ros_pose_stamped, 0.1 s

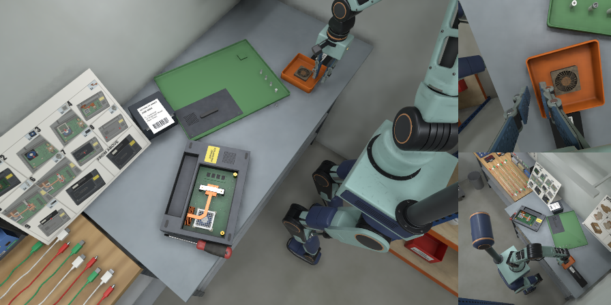R 360 -210 50, -1 0 -100, 100 1 -1, 22. Base. Camera 177 574 884, 27 -36 -89, -79 -61 0
pose: {position: {x: 0.3599, y: -0.2099, z: 0.0501}, orientation: {x: -0.705, y: -0.709, z: 0.001, w: 0.004}}
gripper: {position: 0.0217}
base: {forward: 0.0000, left: 0.0000, turn_left: 0.000}

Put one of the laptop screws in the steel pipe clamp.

pose: {position: {x: 0.3585, y: -0.2097, z: 0.0371}, orientation: {x: -0.705, y: -0.709, z: 0.002, w: 0.003}}
base: {forward: 0.0001, left: 0.0001, turn_left: 0.000}
